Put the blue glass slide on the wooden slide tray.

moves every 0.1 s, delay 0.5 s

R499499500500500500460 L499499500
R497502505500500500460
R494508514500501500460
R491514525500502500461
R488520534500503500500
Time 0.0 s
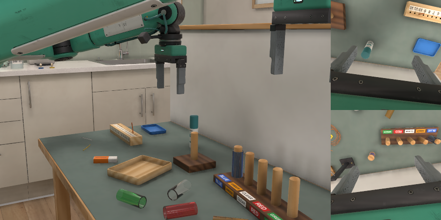C512 R558521398500600500454500589110e519480314 L506546517500600500454500589110e419512546

R486523539500503500500
R485524540500503499500e509504533
R486524539501503499500e508504534
R486526538501503500500e508508535
R486528538501503500500e507509536 L499499499
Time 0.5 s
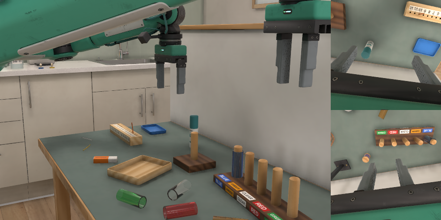C512 R556526406499600500456500590039e521481318 L506546517500600500454500589110e419512546

R487529537501503500500e506512536
R488530534500503500500
R489532530500503500500
R492528522501503499500
R494521513
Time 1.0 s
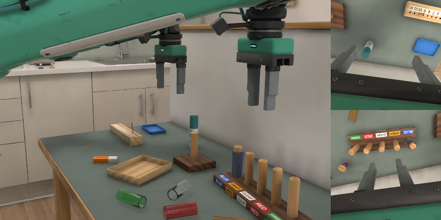C512 R548541428500600500462500592039e526483335 L506546517500600500454500589110e419512546

R497512506
hold
hold
hold
hold
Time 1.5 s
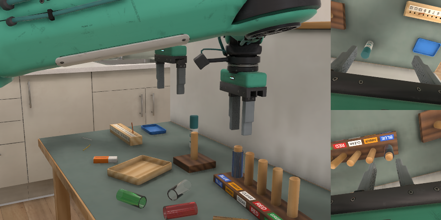C512 R543559444500600500467500594039e528491353 L506546517500600500454500589110e419512546

hold
R499498498
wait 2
R499500500
R500508500500500501500
R500517500500501501500
R500526500
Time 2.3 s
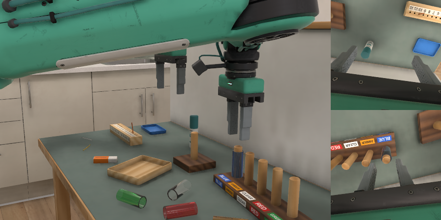C512 R543559445501600500467500594039e528492353 L506546517500600500454500589110e419512546

R500529499
R499526499
R499520499e500507504
R499515499e500505504
R499511499e501509504
R499506499e501507504
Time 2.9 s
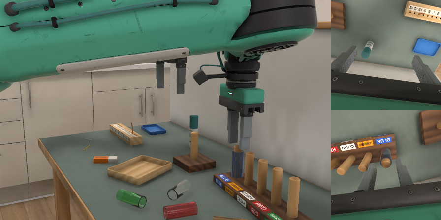C512 R543569445499600500468500595039e529498355 L506546517500600500454500589110e419512546

hold
hold
hold
R500498500500500500461
hold
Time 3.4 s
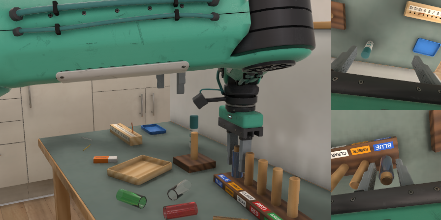C512 R543578445500600500468500595039e529501356 L506546517500600500454500589110e419512546

R499499499
hold
R499498499
R499490499
R499481499
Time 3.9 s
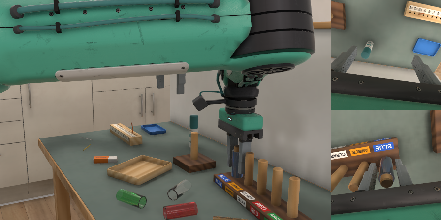C512 R543579445500600500468500595026e529501356 L506546517500600500454500589110e419511546

R499473499
R499468499
R500466500
R499469499
R499475499
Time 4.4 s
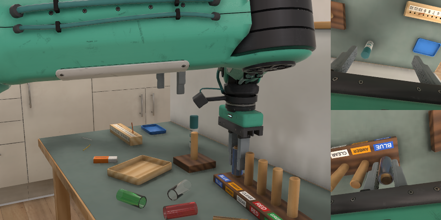C512 R543575445500600500468500595024e529499355 L506546517500600500454500589110e419511546

R499482500
R500490500
hold
hold
hold
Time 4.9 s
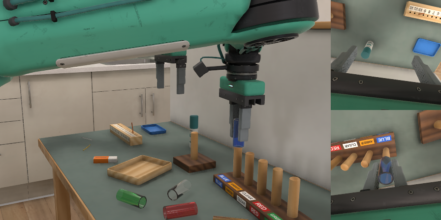C512 R543558445499600500468500595024e528492353 L506546517500600500454500589110e419511546

hold
hold
R498500499
hold
R499499499
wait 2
R488499503
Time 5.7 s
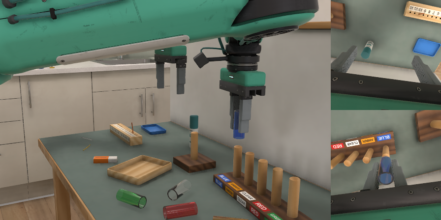C512 R543556445499600500468500595024e528491354 L506546517500600500454500589110e419511546

R475499507
R462499511e498494512
R453499514
R449498515
R448499515
R448501515
R449503515
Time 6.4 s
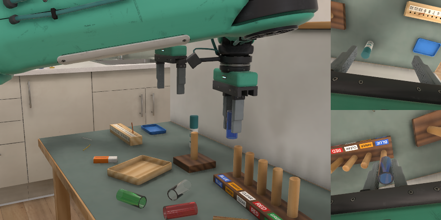C512 R538556447500600500468500595024e528490355 L506546517500600500454500589110e419511546

R450508514
R453517513e494505529
R463528511e495511527
R474535507
R485532503
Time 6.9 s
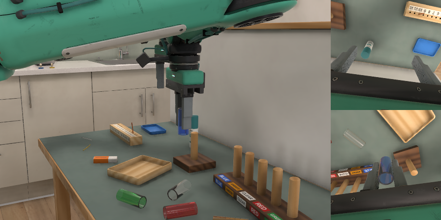C512 R508557456500600500468500595024e525487368 L506546517500600500454500589110e419511546

R494522500
R498511499
hold
hold
hold
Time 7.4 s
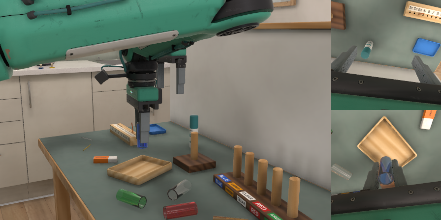C512 R489569462500600499468501595024e523491379 L506546518500600500454500589110e419511546

hold
R500499498
R501498498
hold
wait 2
R499507499
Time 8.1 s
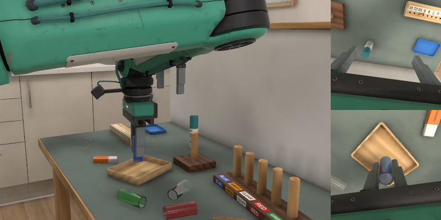C512 R487575463500600500468500595024e523495381 L506546518500600500454500589110e419511546

R499513499
R500513499
R500510499
R499507499
R499505499
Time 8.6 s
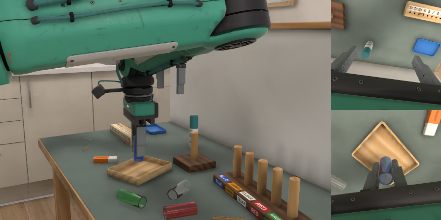C512 R487575462500600500468500595024e523495380 L506546517500600500454500589110e419511546

hold
R500500499
hold
hold
R500500499500500500536
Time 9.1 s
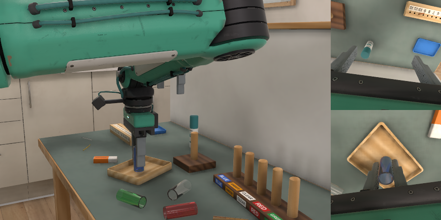C512 R487582462500600500468500595024e523499382 L506546517500600500454500589110e419511546

hold
hold
hold
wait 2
R499493499
R499483498
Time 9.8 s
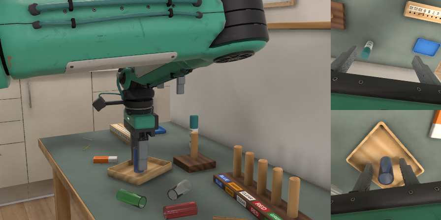C512 R487582462500600500468500595060e523499382 L506546518500600500454500589110e419511546

R500470498
R500459499e499477494
R500453499e497472495
R500451499e497475494
R499459499
R500471499
